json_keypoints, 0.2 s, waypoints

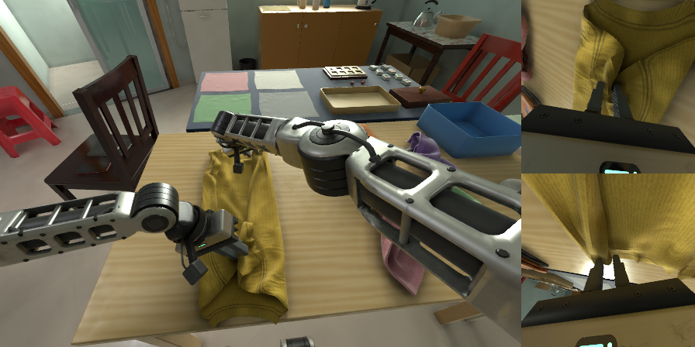R 654 -35 788, 50 -31 -81, 2 94 -35, 18. L 319 21 791, -1 -53 -85, 1 85 -53, 18. Base. Head -6 46. Camera 120 -8 1234, 69 -7 -72, -10 -99 0
{"right": {"points": [594.0, 1.8, 884.9, 653.3, -53.0, 794.1, 653.9, -17.3, 781.0]}, "left": {"points": [320.5, 84.5, 892.6, 319.4, 36.9, 780.8, 319.1, 4.9, 800.8]}, "base": [0.0, 0.0, 0.000], "head": [-0.101, 0.798]}

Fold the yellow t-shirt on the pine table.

{"right": {"points": [594.7, -0.7, 893.6, 653.2, -52.0, 800.3, 653.7, -15.8, 788.5]}, "left": {"points": [320.4, 83.2, 902.9, 319.7, 40.0, 789.4, 319.3, 7.3, 808.1]}, "base": [0.1, 0.0, 0.000]}
